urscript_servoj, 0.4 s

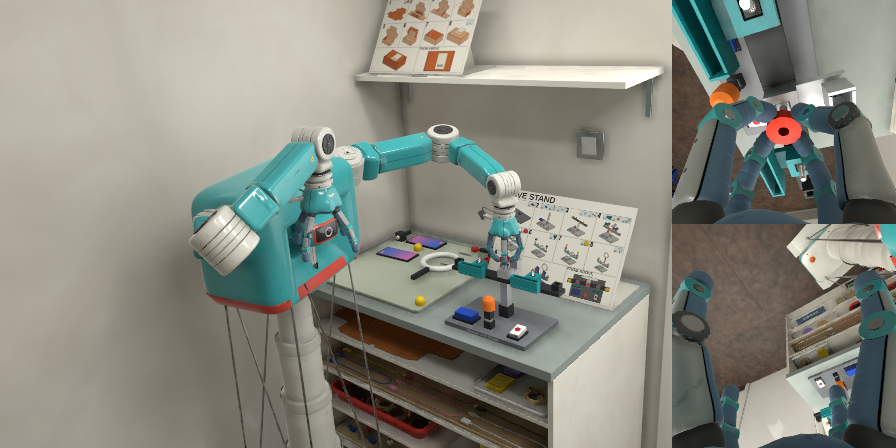R joints 92 66 -44 127 124 -108 1, 285 -209 453, 0 0 -100, 0 100 0, 126, tips 0 -73 123, 72 0 123, 0 72 123, -72 0 123. L joints 69 73 -76 98 -89 77 145, 462 381 196, -1 1 -100, -29 96 2, 22, tips 0 17 122, 17 0 122, 0 -18 122, -18 0 123. Torso joints 565. Base. Camera 1040 -1264 961, -53 78 -34, 84 53 -11
servoj([1.6004, 1.1451, -0.7614, 2.2231, 2.1679, -1.8839, 0.0097]) # right
rq_move(0) # right
set_thumb([0.000, -0.073, 0.123]) # right
set_index([0.072, 0.000, 0.123]) # right
set_middle([0.000, 0.072, 0.123]) # right
set_ring([-0.072, 0.000, 0.123]) # right
servoj([1.2084, 1.2823, -1.3338, 1.7093, -1.5515, 1.3518, 2.5383]) # left
rq_move(211) # left
set_thumb([0.000, 0.017, 0.122]) # left
set_index([0.017, 0.000, 0.122]) # left
set_middle([0.000, -0.018, 0.122]) # left
set_ring([-0.018, 0.000, 0.123]) # left
set_torso([0.565])
set_base([0.000, 0.000, 0.0000])

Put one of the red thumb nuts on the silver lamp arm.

servoj([1.2027, 1.2794, -1.3358, 1.7084, -1.5564, 1.3456, 2.5394]) # left
rq_move(240) # left
set_thumb([0.000, 0.005, 0.116]) # left
set_index([0.000, 0.000, 0.113]) # left
set_middle([-0.001, 0.000, 0.113]) # left
set_ring([0.001, 0.000, 0.113]) # left
set_base([0.000, 0.000, 0.0003])
